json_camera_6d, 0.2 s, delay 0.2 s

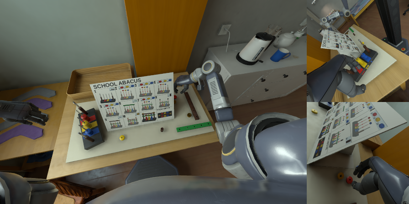R 169 -69 733, 0 53 84, -95 -26 16, 16, tips 15 31 124, 24 62 125, 6 62 125, -10 41 65, -21 39 59. L -534 94 513, 0 53 85, -100 8 -5, 46, tips 15 -16 124, 24 -77 125, 6 -77 125, -10 -40 66, -22 -39 60. Base. Head -11 57. Camera 689, 0 -54 -84
{"right": {"position": [0.169, -0.069, 0.733], "rotation": [-0.305, 0.805, -0.509, -0.952, -0.257, 0.163], "gripper": 0.016, "thumb": [0.015, 0.031, 0.124], "index": [0.024, 0.062, 0.125], "middle": [0.006, 0.062, 0.125], "ring": [-0.010, 0.041, 0.065], "little": [-0.021, 0.039, 0.059]}, "left": {"position": [-0.534, 0.094, 0.513], "rotation": [0.094, 0.842, -0.532, -0.996, 0.081, -0.048], "gripper": 0.046, "thumb": [0.015, -0.016, 0.124], "index": [0.024, -0.077, 0.125], "middle": [0.006, -0.077, 0.125], "ring": [-0.010, -0.040, 0.066], "little": [-0.022, -0.039, 0.060]}, "base": [0.000, 0.000, 0.000], "head": [-0.199, 1.001]}

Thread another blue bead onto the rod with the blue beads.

{"right": {"position": [0.161, -0.071, 0.739], "rotation": [-0.292, 0.808, -0.513, -0.957, -0.245, 0.157], "gripper": 0.038, "thumb": [0.015, 0.018, 0.124], "index": [0.024, 0.075, 0.125], "middle": [0.006, 0.075, 0.125], "ring": [-0.010, 0.041, 0.066], "little": [-0.021, 0.039, 0.059]}, "left": {"position": [-0.534, 0.094, 0.512], "rotation": [0.094, 0.842, -0.531, -0.996, 0.081, -0.048], "gripper": 0.045, "thumb": [0.015, -0.017, 0.124], "index": [0.024, -0.077, 0.125], "middle": [0.006, -0.076, 0.125], "ring": [-0.010, -0.040, 0.066], "little": [-0.021, -0.039, 0.059]}, "base": [0.000, 0.000, 0.000], "head": [-0.202, 1.001]}
